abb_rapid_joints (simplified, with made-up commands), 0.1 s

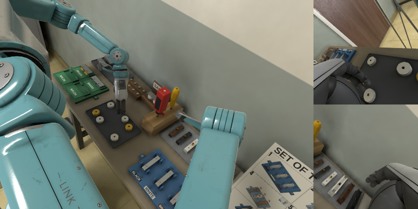R joints 118 100 -114 124 69 -57 29, 405 -440 264, 0 0 -100, 100 0 0, 96, tips 15 -12 123, 21 106 124, 4 106 125. L joints 72 16 -98 80 102 -50 -65, 397 -22 59, 4 0 -100, 44 90 2, 44, tips 15 -17 124, 24 -76 125, 7 -76 125. Torso joints 338. Base. Camera 42 -502 706, 56 44 -71, 73 -66 17
T_ROB_R: MoveAbsJ [118.3,100.5,-113.5,123.6,68.9,-57.5,28.7], v10, fine, tool0;
T_ROB_R: g_MoveTo 96.0;
T_ROB_R: Set_thumb [15.0,-12.0,123.1];
T_ROB_R: Set_index [21.2,105.6,124.3];
T_ROB_R: Set_middle [4.0,106.3,125.3];
T_ROB_L: MoveAbsJ [71.6,16.4,-97.8,79.5,101.6,-50.0,-64.8], v10, fine, tool0;
T_ROB_L: g_MoveTo 43.9;
T_ROB_L: Set_thumb [14.5,-17.2,124.2];
T_ROB_L: Set_index [23.7,-76.1,125.2];
T_ROB_L: Set_middle [6.6,-76.0,125.2];
Set_torso [338.1];
Set_base [0.0,0.0,0.0];

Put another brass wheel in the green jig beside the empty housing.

T_ROB_R: MoveAbsJ [118.2,100.5,-113.6,123.6,68.9,-57.4,28.7], v10, fine, tool0;
T_ROB_L: MoveAbsJ [72.1,10.2,-102.8,80.2,88.3,-37.0,-34.0], v400, fine, tool0;
T_ROB_L: Set_thumb [14.6,-17.3,124.2];
T_ROB_L: Set_index [24.2,-76.7,125.2];
T_ROB_L: Set_middle [6.6,-76.1,125.2];
